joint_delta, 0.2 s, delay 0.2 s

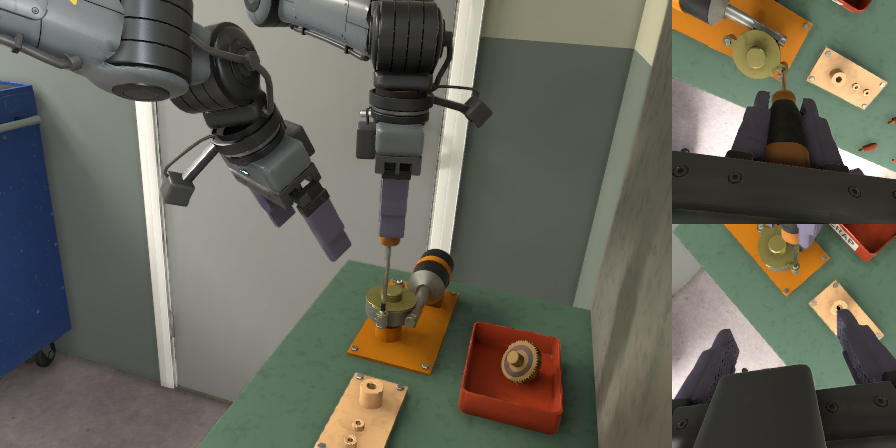R joints -3 46 -53 114 -22 -38 30, 273 -92 201, 27 45 -85, 86 -51 0, 94. L joints 3 -2 -34 87 -38 -91 -91, 348 -13 194, 1 1 -100, 30 -95 -1, 28. Torso joints 773. Base. Camera 505 -634 461, -32 86 -40, 93 36 5

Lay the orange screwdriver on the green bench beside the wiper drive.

R458508501449615680414447 L484481526536486458487472
